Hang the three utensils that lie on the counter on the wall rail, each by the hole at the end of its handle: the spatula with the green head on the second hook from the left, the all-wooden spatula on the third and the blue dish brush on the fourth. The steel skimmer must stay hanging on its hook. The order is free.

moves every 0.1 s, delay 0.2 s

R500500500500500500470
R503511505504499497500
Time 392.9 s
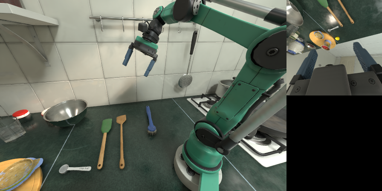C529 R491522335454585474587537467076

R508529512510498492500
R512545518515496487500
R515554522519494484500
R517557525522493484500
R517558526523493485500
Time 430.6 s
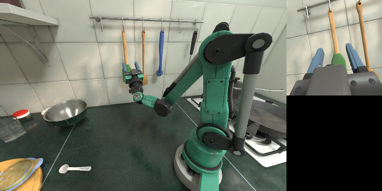C529 R483521368474449582596499529046

hold
hold
hold
hold
hold
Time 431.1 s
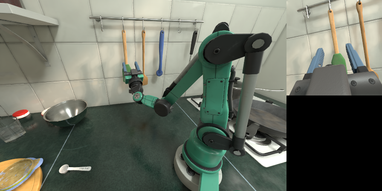C529 R483521368474449582596499529046

hold
hold
hold
hold
hold
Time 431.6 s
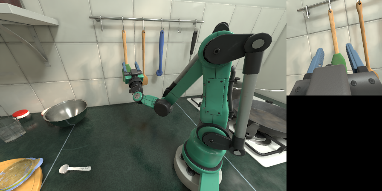C529 R483521368474449582596499529046

done
